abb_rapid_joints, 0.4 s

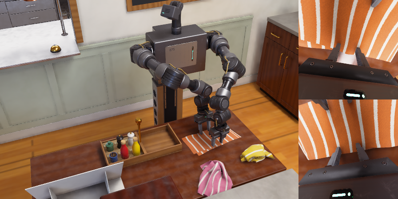R joints 95 -8 -122 99 -58 -13 7, 469 18 15, 23 4 -97, 15 -99 0, 47. L joints 92 -7 -128 58 -58 26 -11, 587 36 14, -7 -1 -100, -15 99 0, 47. Torso joints 762. Base. Camera 1743 -709 1272, -78 24 -57, 32 95 -4
T_ROB_R: MoveAbsJ [94.9,-7.7,-122.5,98.5,-57.8,-12.9,6.5], vmax, fine, tool0;
T_ROB_R: g_MoveTo 46.5;
T_ROB_L: MoveAbsJ [91.9,-7.4,-128.5,57.6,-57.6,25.7,-11.0], vmax, fine, tool0;
T_ROB_L: g_MoveTo 47.2;
Set_torso [762.3];
Set_base [0.0,0.0,0.0];

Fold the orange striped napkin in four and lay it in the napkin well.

T_ROB_R: MoveAbsJ [94.6,-7.7,-122.7,98.1,-57.6,-12.9,6.1], vmax, fine, tool0;
T_ROB_R: g_MoveTo 43.5;
T_ROB_L: MoveAbsJ [91.5,-8.1,-129.2,56.2,-57.8,26.5,-11.4], vmax, fine, tool0;
T_ROB_L: g_MoveTo 41.5;
